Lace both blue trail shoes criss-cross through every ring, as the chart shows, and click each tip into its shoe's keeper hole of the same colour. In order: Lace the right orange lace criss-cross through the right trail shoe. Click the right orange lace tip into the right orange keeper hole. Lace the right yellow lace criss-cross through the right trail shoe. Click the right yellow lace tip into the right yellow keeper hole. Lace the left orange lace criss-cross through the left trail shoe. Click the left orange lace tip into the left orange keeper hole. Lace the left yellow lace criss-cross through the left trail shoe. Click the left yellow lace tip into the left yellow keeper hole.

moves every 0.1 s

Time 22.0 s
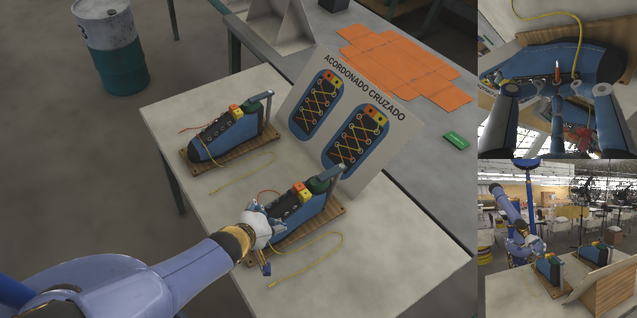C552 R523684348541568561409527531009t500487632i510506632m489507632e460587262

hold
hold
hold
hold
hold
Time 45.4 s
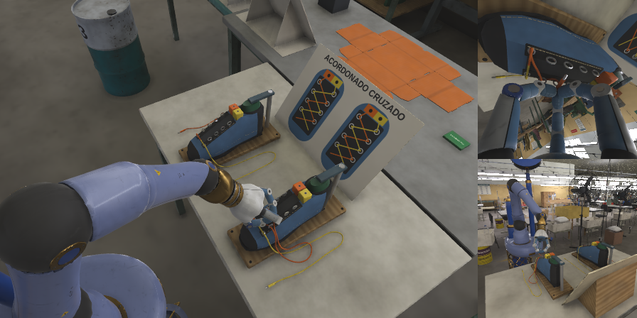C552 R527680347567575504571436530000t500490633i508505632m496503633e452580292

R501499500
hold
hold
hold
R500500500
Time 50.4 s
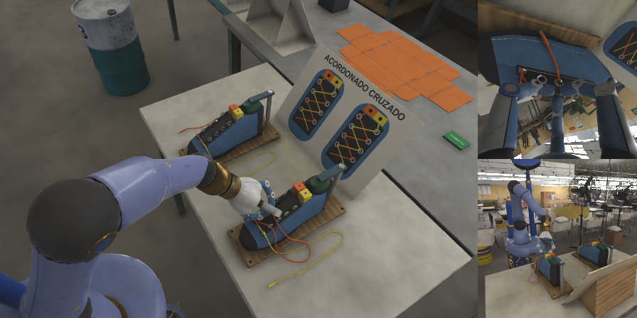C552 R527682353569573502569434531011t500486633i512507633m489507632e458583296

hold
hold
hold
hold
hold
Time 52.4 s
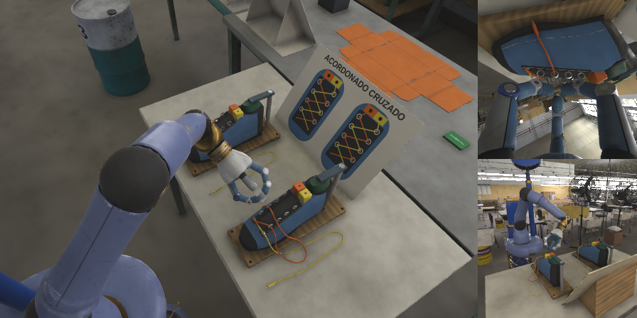C552 R520676359566556449570429512013t500485633i513507633m488507633e468596318

R492508519477525482500e502560578
R494507514482517485500e488546560
R496503507489509490500e488526534
hold
hold
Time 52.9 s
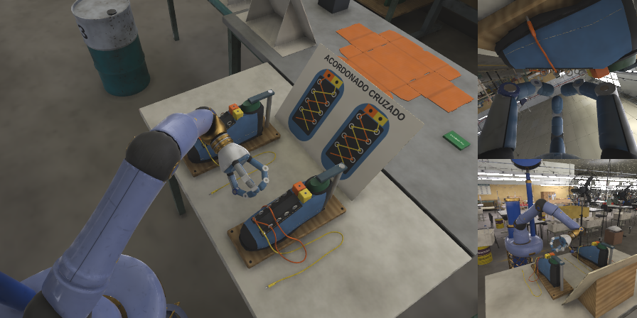C552 R518678363559531426559421514013t500485633i513507633m488507633e466615343

hold
hold
hold
R500508500503499501500t500497500i502501500m497502500e497498500
R501517499506498502500e495496500
R502520498506497502500t500498500i502501500
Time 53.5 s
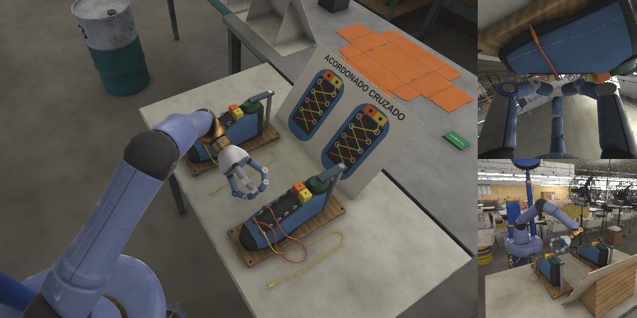C552 R518682364560534428560421512016t500483633i514508633m486508632e465614343

R504520496505498502500i501501500
R506518494504499501500
R506514494
R503508496
hold
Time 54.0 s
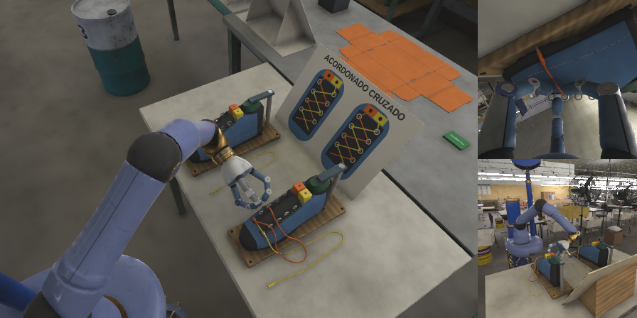C552 R520690361561539431561421510018t500483633i515509633m485509633e467615342

hold
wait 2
R501500500
R502500499
R502501497
R502501496
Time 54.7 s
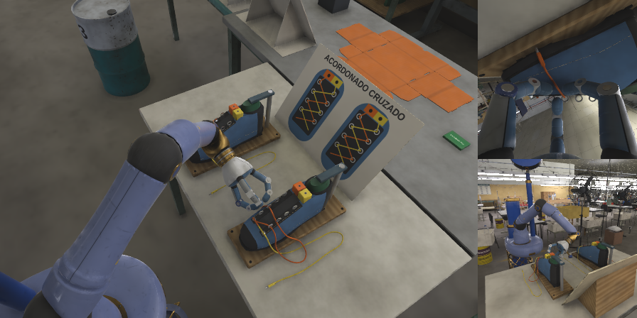C552 R521690361561539431561421509018t500483633i515509633m485509633e467615342

R503501496
R503502497
R503502497
R503501497
R500500500
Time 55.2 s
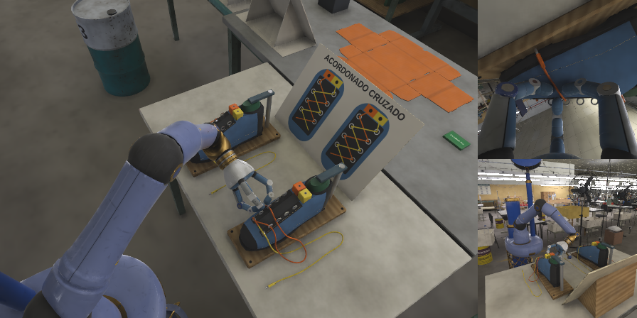C552 R522691360561539431561421509018t500483632i515509632m485509633e468615342

hold
R500499500t500499501
hold
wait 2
Rt500501500i499499500m502499500
Rt500505500i496498500m504498500
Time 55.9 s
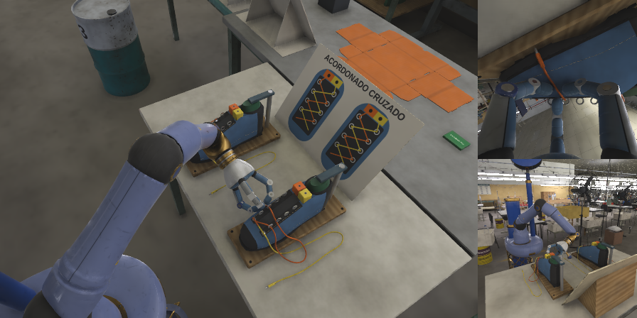C552 R522691360561539431561421509018t500483632i515509633m485508633e468615342

Rm504498500
Rt500501499i498499498m502499498
Rt500502498i496497497m504497497
Rt500502499m504498498
Ri497498499
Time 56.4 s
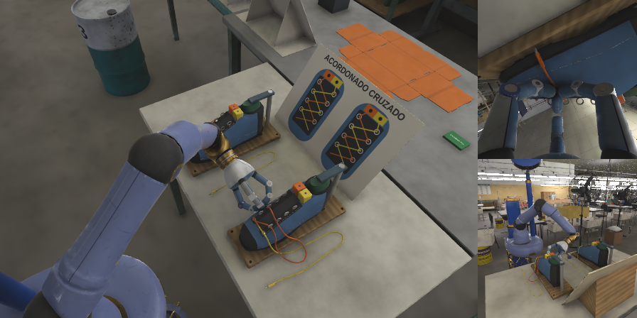C552 R522691360561539431561421509006t500488631i509505630m491505630e468615342

Rt500498502i502501502m498501502
Rt500500501i500500501m500500501
Rt500500501i502501502m498501502
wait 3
R501500499
R501501498
R502501497
R503501497t500499501
R500499500
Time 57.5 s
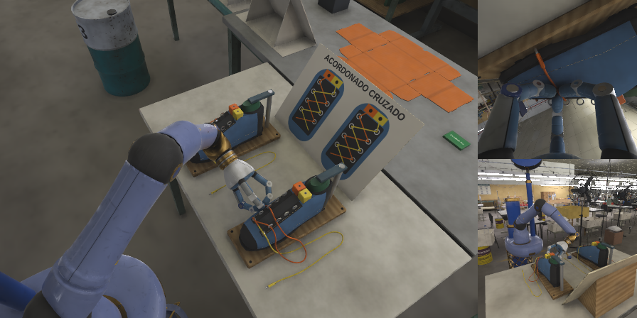C552 R522691360561539431561421509007t500489632i510506632m490506632e468615342

Rt500498502
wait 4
R501501499
R501501498t500502501i498499500m502499500
Rt500504500i496498500m504498500
Rt500504501
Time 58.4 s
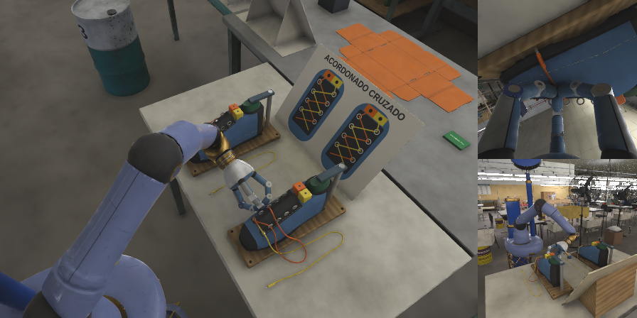C552 R521691360561539431561421509002t500491632i508504632m492505632e468615342

R502500499t500504500i496498500m504498500
Rt500504500i496498500m504498500
Rt500505500i496498500m504497500
Rt500501500i500500499m505497500
Rt500500499i500500499m506497499
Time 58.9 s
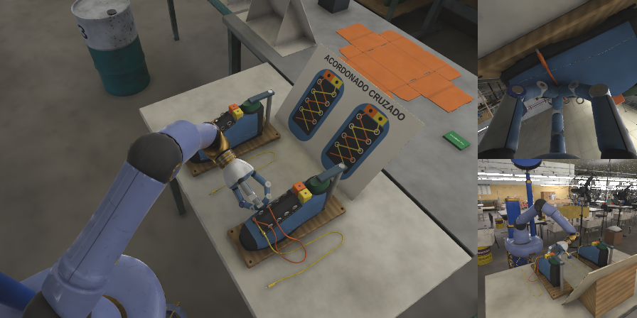C552 R521691360561539431561421509000t500493633i508504634m494503634e467615342

Rm506496499
Rt500504498i494497497m504498497
Rt500507496i491495494m507496494
Rt500509494i488494491m510495491
Ri489494492
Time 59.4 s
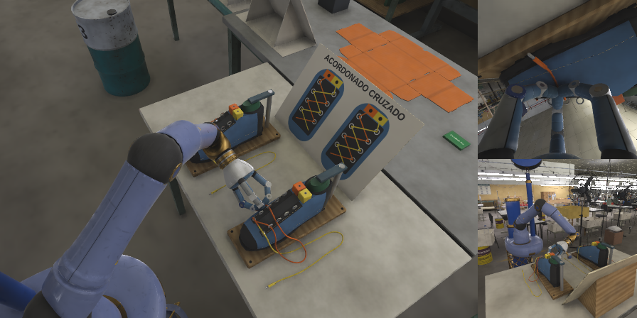C552 R521691360561539431561421509000t500493633i508504633m495503633e468615342

Rt500508495
hold
hold
hold
R499498501
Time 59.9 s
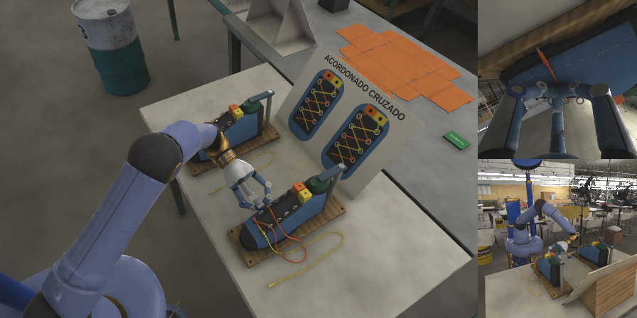C552 R521691360561539431561421509000t500494633i508504633m495503633e468615342

R496496504
R494494507
R493494508
R495496505
R498498502
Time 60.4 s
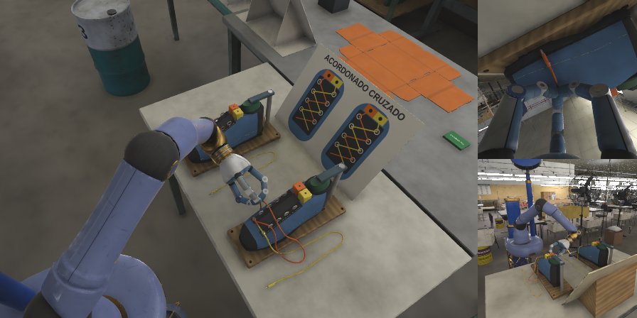C552 R519689362561539431561421509000t500494633i508504633m495503634e466615343

hold
hold
hold
hold
hold
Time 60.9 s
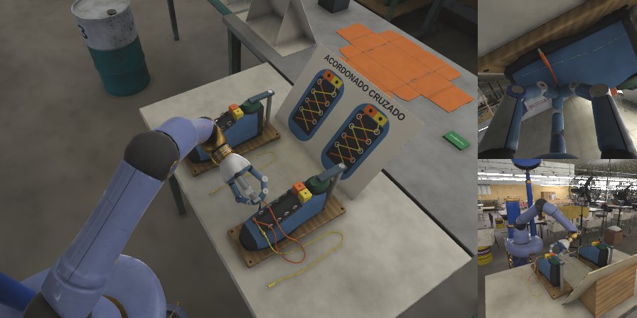C552 R519688363561539431561421509000t500494633i508504633m495503634e466615343

hold
hold
hold
Rm509494492
Rt500503496i493496494m505497494
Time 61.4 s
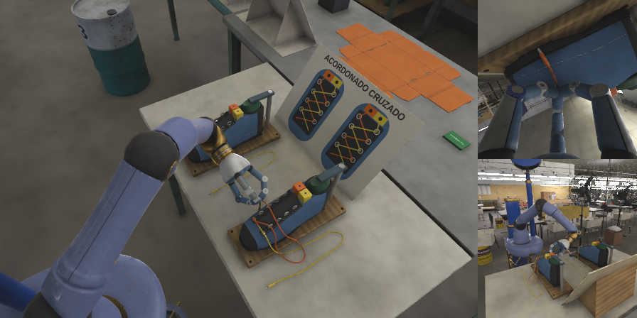C552 R519689363561539431561421509000t500494633i508504633m495503634e466615343

Rt500497498i500500497m498501497
Rt500492500i504503499m493504499
Rt500492501i505503500m493505500
Rt500495501
Rm498501501
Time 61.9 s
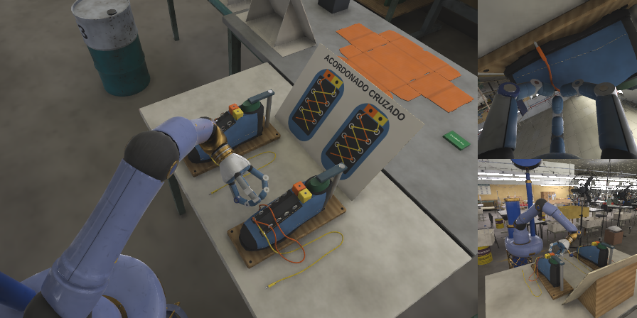C552 R519689363561539431561421509012t500485633i512507632m488507632e466615343

hold
R500499501
R497497503499500500500
R495493505
R496486504497501499500
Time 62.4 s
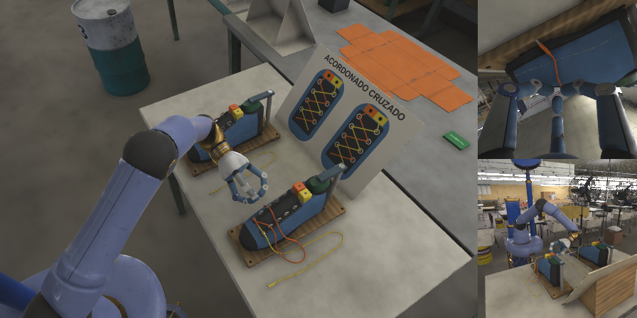C552 R518686364561538431561421510013t500486632i513507632m488507633e465615343

R499480501495502499500
R501479499494502498500e489497506
R501482498494502498500e486497507
R500489499e490499505
hold
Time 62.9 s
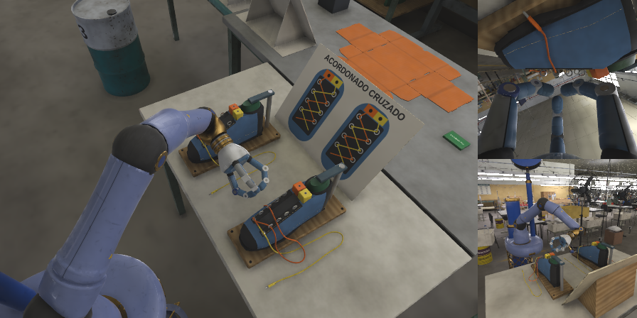C552 R518678364560531426560421515013t500486632i513507632m488507633e460613345

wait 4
R499500500
hold
hold
R500502500501500500500m499500500
R501508500505500498500t500497500i502502500m497502500
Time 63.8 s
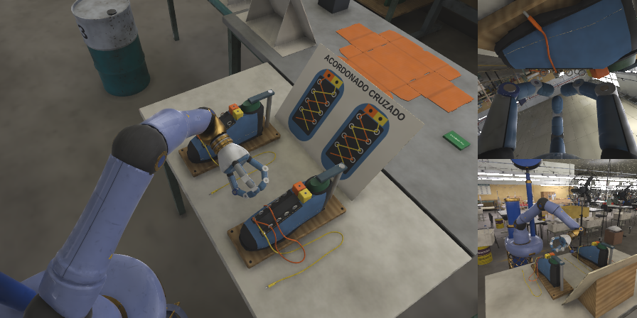C552 R518678364560531426559421515013t500485632i513507632m488507633e460613345

R502515500510501497500
R503519499511501496500m498501500
R504520497510501497500
R506518495506500498500
R507514494
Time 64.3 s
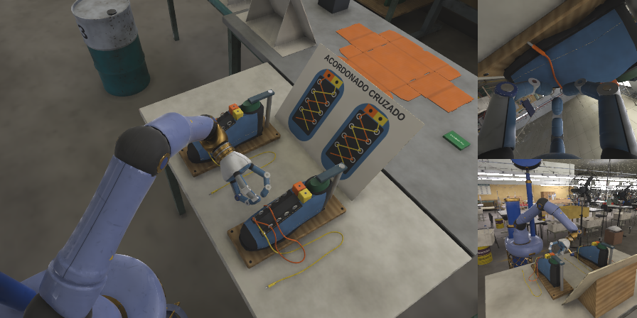C552 R520688363561539431555416501018t500483632i514509633m485508633e462614345

R504509496
hold
hold
hold
R501500499
R502501498
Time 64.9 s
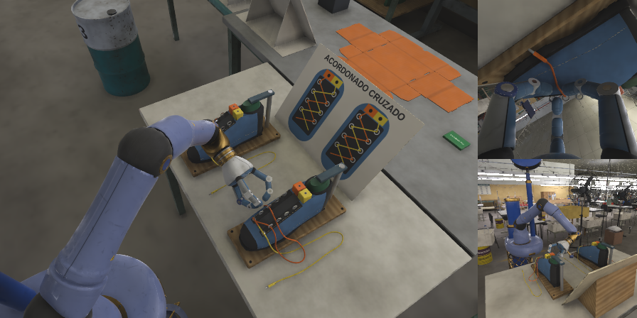C552 R521690362561539431555416501018t500483632i515509633m485508633e462614345

R503501497
R503501497
R503501496
R503501496
R503501497
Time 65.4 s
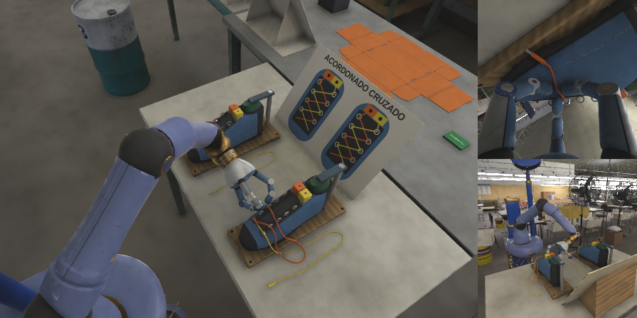C552 R522691360561539431555416501018t500483632i515509632m485508633e463614344

R503502497
R500500500t500500501
hold
hold
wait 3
Rt500503501i497498501m504498500
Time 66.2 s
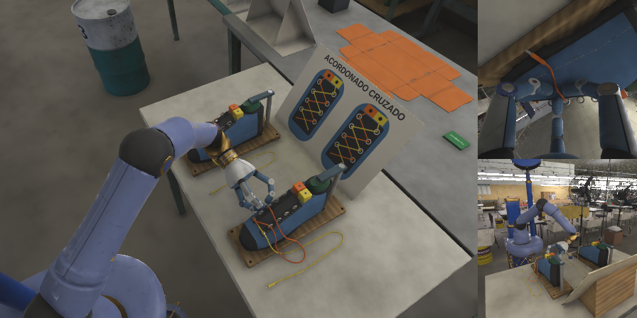C552 R522691360561539431555416501018t500483632i514509632m485508633e463614344

Rt500505500i496497500
Rt500501500i499499499m502499499
Rt500503498i496497497m505497497
Rt500505497i493495495m508495494
Rt500506497i492495495m509495494
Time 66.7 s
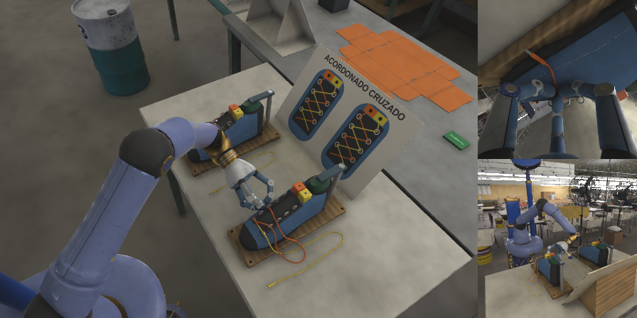C552 R522691360561539431555416501005t500489631i509505630m492505630e463614344

Rm506497496
Rt500497503i503503504m496503504
hold
hold
Ri504502503
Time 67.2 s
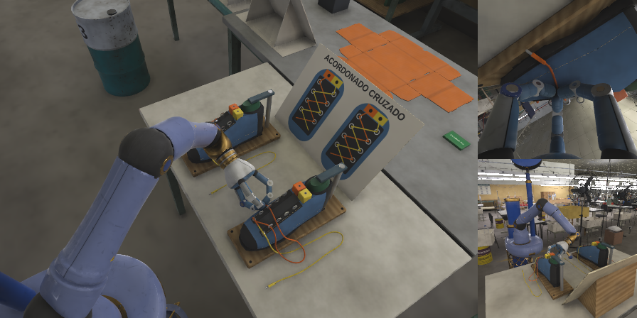C552 R522691360561539431555416501005t500488632i508505631m490506632e463614344

hold
Ri504502503
Ri504502503
R501501498i504502503
R502501497i505502503
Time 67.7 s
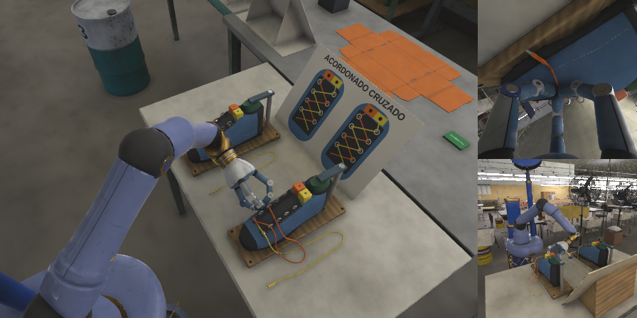C552 R522691360561539431555416501007t500488632i509506631m490506632e463614344

R500500500i505502504
hold
hold
Ri504502503
hold
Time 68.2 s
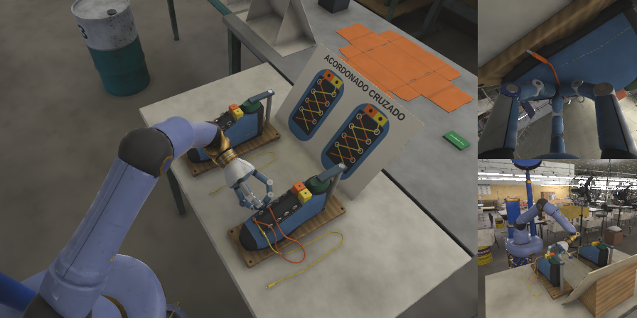C552 R522691360561539431555416501008t500488633i511506633m490506632e463614345

hold
Ri503502503
R502500498
Rt500503500i499500501m502499500
Rt500505500i496498500m504498500
R502501498t500505500i496498500
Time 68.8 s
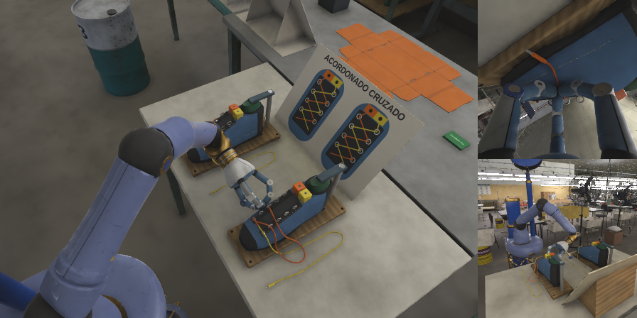C552 R522691360561539431555416501003t500491633i509505632m492505633e463614344

Rt500505500i496498500m504497500
Rt500505500i496498501m504497500
Rt500505500m505497500
Rt500506499i496498501m506496499
Rt500506498i495497500
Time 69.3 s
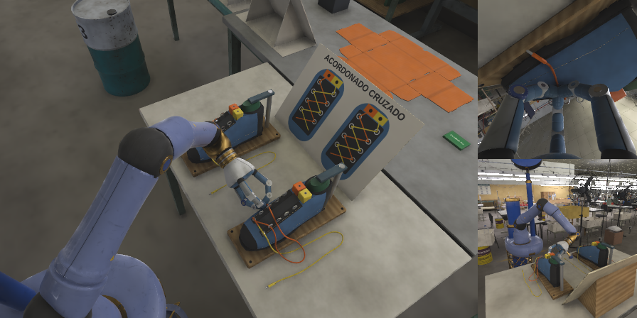C552 R522691361561539431555416501000t500495635i507504634m494504635e463614345

Rm506496498
Rt500506496i495497497m506496495
Rt500509493i492495493m510493491
R503501496t500511492i489494491m513492489
hold
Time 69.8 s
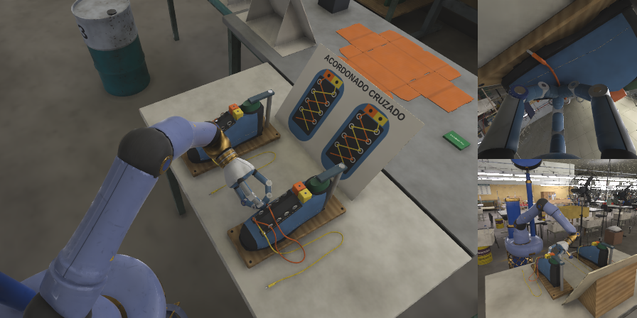C552 R522691361561539431555416501000t500495635i506504633m495504635e463614345

hold
hold
hold
R500498500
R497496503
R494494506
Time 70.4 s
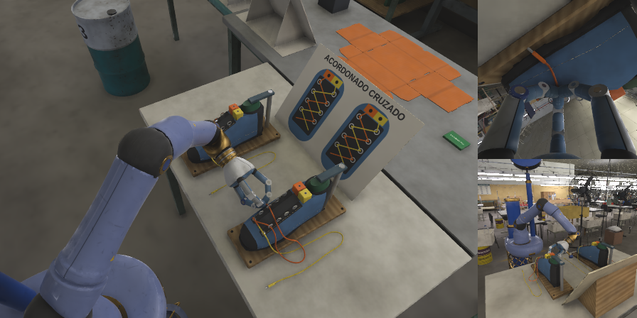C552 R521690361561539431555417501000t500496635i507504634m495505635e463614345

R493494508
R496496506
R498498502
Rt500502497i497498498m503496496
hold
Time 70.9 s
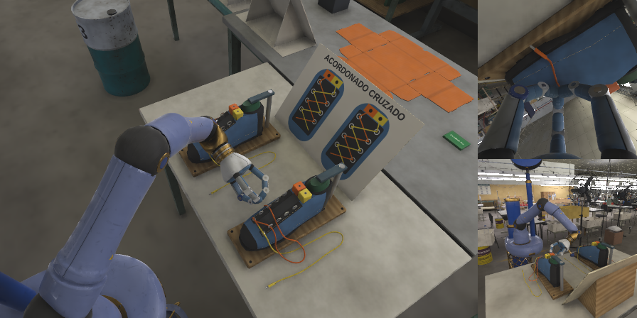C552 R519688363561539431555416501000t500494635i507504634m494505635e461614345

Ri495497497m505496496
Rt500507494i491495493m509494492
Rt500505496i494496496m507495494
Rt500504497i496497497m505496496
Rt500503497i496498497m505497496
hold
R499499501
R496496506
R494492510
R493486511
